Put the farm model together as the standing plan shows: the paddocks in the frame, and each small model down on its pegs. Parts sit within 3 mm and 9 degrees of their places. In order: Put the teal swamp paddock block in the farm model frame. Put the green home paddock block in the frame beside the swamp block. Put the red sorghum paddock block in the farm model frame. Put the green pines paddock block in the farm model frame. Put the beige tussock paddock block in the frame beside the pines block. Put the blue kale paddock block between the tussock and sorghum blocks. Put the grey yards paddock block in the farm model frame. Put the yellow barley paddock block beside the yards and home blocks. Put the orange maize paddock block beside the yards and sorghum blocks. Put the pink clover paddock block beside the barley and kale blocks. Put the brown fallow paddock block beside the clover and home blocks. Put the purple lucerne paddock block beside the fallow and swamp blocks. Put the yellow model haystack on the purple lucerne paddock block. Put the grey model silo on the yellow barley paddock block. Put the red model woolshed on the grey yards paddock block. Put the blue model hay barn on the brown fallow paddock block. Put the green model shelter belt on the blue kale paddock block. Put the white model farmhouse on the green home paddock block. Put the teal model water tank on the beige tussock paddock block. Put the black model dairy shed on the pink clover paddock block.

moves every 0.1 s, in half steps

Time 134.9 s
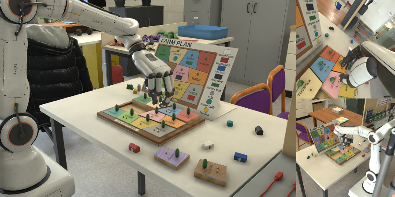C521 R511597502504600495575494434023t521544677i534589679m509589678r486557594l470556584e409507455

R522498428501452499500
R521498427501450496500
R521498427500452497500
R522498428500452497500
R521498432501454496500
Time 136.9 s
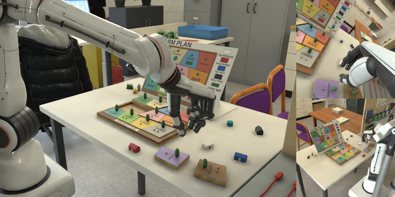C521 R530597443506600505578492562023t521544677i534589679m509589678r486557594l470556584e405506443

R525502428500452500500
R523502427500452500500
R523502427499452501500
R523506432499454501500
R520512444499460501500
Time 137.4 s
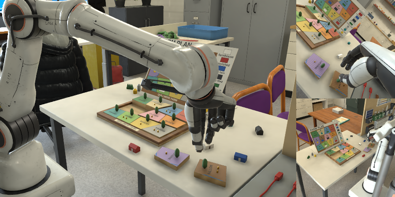C521 R537597424505600508543491590023t521544677i534589679m509589678r486557594l470556584e430513430

R513518462499474504500
R506522477499486504500
R502516490
R499506499497498500500
hold
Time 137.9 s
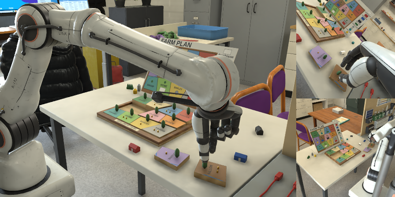C521 R538601420503600507534492594023t521544677i534589679m509589678r486557594l470556584e439518425

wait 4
R499498504
hold
hold
R497498500
hold
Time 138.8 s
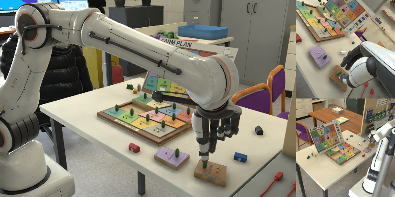C521 R538601420503600507534493594023t521544677i534589679m509589678r486557594l470556584e438518425

R499508501501500501500
R500528503
R500542503
R499540504
R497526503501500499500
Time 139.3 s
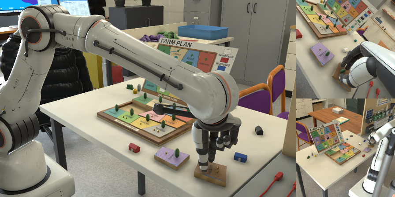C521 R538610421501600508534492594023t521544677i534589679m509589678r486557594l470556584e440519424

R497512500
hold
hold
Rt500502500i500496500m500497500
Rt500505500i500493500m500495500
Rm500495500
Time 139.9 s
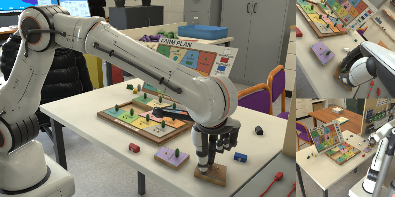C521 R538610420502600508534492594015t521548677i534584679m509585678r486557594l470556584e441519424

Rt500505500i500493499m500494500
Rt500505500i500493500m500495500
Ri500494500m500494500
Rt500505500i500500499m500494500
Rt500500499m500494500
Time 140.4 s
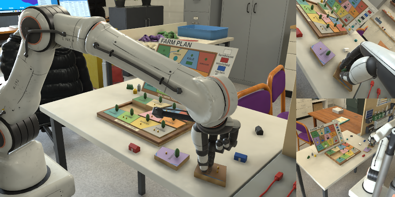C521 R538610420502600508534491594004t521552677i534579678m509577679r486557594l470556584e441519424

Rt500504499i499495499m500499499r500500499
Rt501508498i499491499m500498498r500501497l500500497
R499496501t500509498i499492499m500499498r500500496l501500496
R499476501t500509497m500498498r500500496l501501496
R499450504i498494498m500497498r500500496l501501496
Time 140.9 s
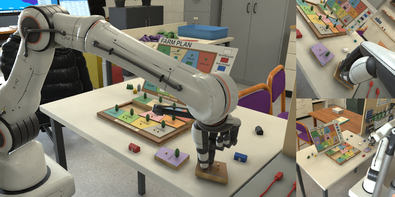C521 R538607420502600508534491594002t520553677i535576679m509577678r486557589l470556580e440519424

R496422510500504500500t502508498r500500496
R490410518500508500500r500501496l500501497
R478426544500522500500r500501496l500501497
R467456572500538500500
R459480587500548500500t502509497i498493497m499496498r500501496l500501497
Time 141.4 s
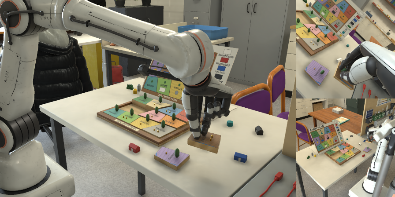C521 R534591430503600508549492587002t521553677i534576679m509577678r486558584l470558575e426511433

R458492591501550499500t502510497m499495498
R457498593501550499500t502511497r499501497l500501498
R457500590501548499500r499502498
R462500582501544499500l500501499
R465500573500540500500i498493498r500502499
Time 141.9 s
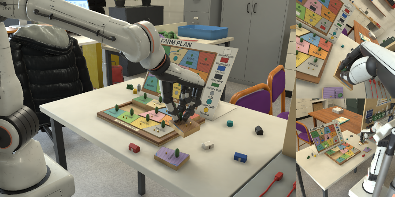C521 R523590456506600505585492552001t521554677i534576678m508577678r486560580l469559572e396506445

R468500565499534499500
R474498556500530497500
R478498549501526499500
R480498548500524500500
R480500548500524500500
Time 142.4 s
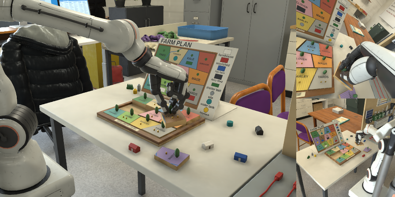C521 R517590470508600503596491527001t521554677i534576679m508577678r486561580l469560572e381508443

R478500546500524500500
R478498546500524500500
R480498545501524501500
R481500546501526501500
R478500552500528500500
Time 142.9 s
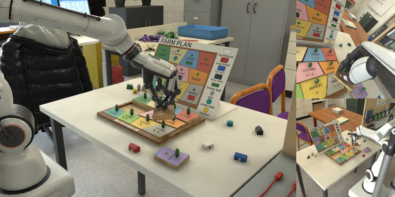C521 R511590483509600501600491503001t521554677i534576679m508577678r486561580l469560572e378508437

R475500558500530500500
R474500562499534501500
R471500573499542501500
R467500586500548503500
R462500590500548503500
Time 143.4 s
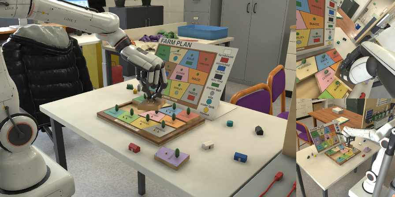C521 R503589503510599498593490465001t521554677i534576679m508577678r486561580l469560572e390507437

R462502590499548504500
R462504590499548504500
R464512586500546506500
R470530569500538506500
R478544549500528506500
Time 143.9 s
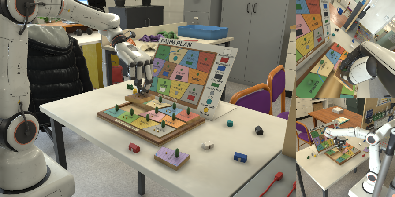C521 R494592523509599494573489433001t521554677i534576679m508577678r486561580l469560572e408508460

R490544524501514504500
R497534506500504503500
R499516496
hold
hold
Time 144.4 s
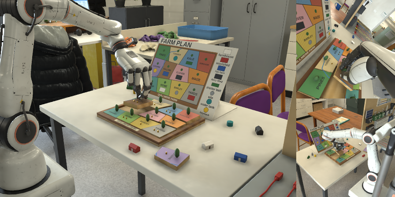C521 R492599527508599493569490428001t521554677i534576679m508577678r486561580l469560572e411509465

R500500497501500501500t502508498i498494498m500497499
Rt502507498
R499502499503504500500
R501506499504510499500t501508498
R501510499503508500500i499494498
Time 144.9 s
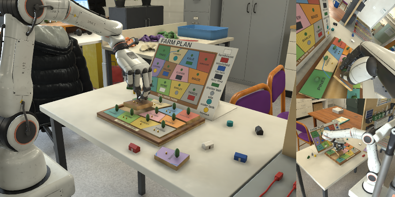C521 R493600527507600495566491425002t520553677i534576679m508577678r486561580l469560572e411510466

R501510499
R501510499
R501510499
R501510499
R501510499
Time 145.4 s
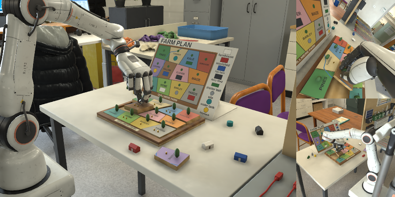C521 R493603527507600495566492425001t520553677i535576679m508577678r486561580l469560572e412510467

R501510499
R501510496
R501512496
R501512496
R500510497
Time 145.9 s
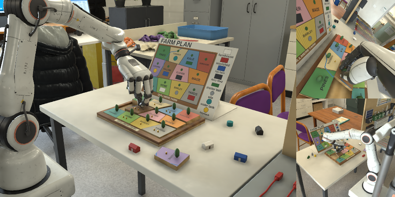C521 R494607527507600495566492425001t520553677i535576679m508577678r486561580l469560572e413510468

R500504497
hold
hold
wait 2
R501498496
R500498494
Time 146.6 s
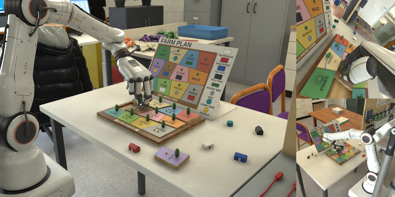C521 R494608526507600495566492425001t520553677i535576679m508577678r486561580l469560572e413510468

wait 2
Rt502507498i498495498
Rt501503499i499498499m500499499
Rt500499500i500501500m500501500
hold
Rt500498500i500502500m500502500
Rt500498500i500502500m500503500
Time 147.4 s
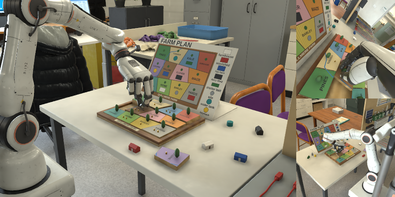C521 R494608526507600495566492425005t520552677i535578679m508578678r486561580l469560572e413510468

Rt500496500i500504500m500504500
Rt501492500i500512500m500509500r500500504l501497504
Rt501494500i499511500r500498505l500498504
Ri499506500r500497510l501497508
Rr500499506l501499504
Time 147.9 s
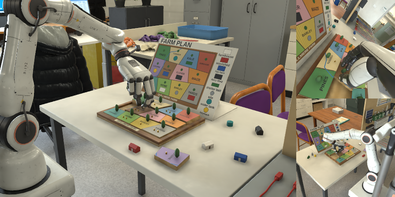C521 R494608526507600495566492425023t521544677i534589679m508588678r486558586l469557577e413510468

Rm501501500r500500505
Ri500500499r500500503l500500502
Rr500499504
R501496499l500500502
R501488499l501500502
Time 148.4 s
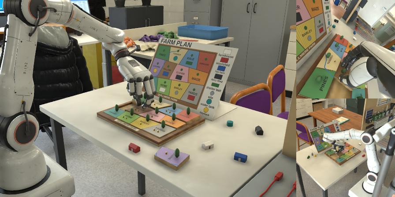C521 R494607526507600495566492425024t521544677i534589678m509589678r486557593l469556582e413510468

R499480499l501500502
R499470499r500500501l501500502
R500462497
R504462476500490500500
R513468448500472500500
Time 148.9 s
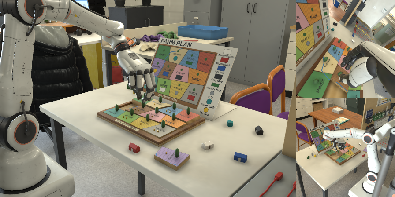C521 R494599524507600495568491427024t521544677i534589678m509589678r486557594l470556584e410509464

R521480424500460500500
R524490410501454499500
R526498404501450499500
R524498404500450497500
R525498405500452497500
